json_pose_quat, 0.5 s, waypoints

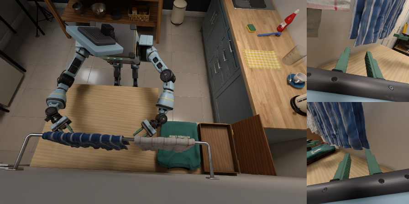R 808 -190 196, 65 76 1, 76 -65 0, 33. L 792 243 186, 66 -75 0, -75 -66 -1, 35. Base. Camera 964 329 1131, -42 1 -91, -6 100 4
{"right": {"position": [0.808, -0.190, 0.196], "rotation": [0.296, -0.639, -0.297, -0.644], "gripper": 0.033}, "left": {"position": [0.792, 0.243, 0.186], "rotation": [0.288, 0.644, -0.296, 0.644], "gripper": 0.035}, "base": [0.000, 0.000, 0.000]}

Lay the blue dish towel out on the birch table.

{"right": {"position": [0.851, -0.143, 0.195], "rotation": [0.279, -0.647, -0.279, -0.653]}, "left": {"position": [0.843, 0.195, 0.188], "rotation": [0.270, 0.651, -0.272, 0.656]}}
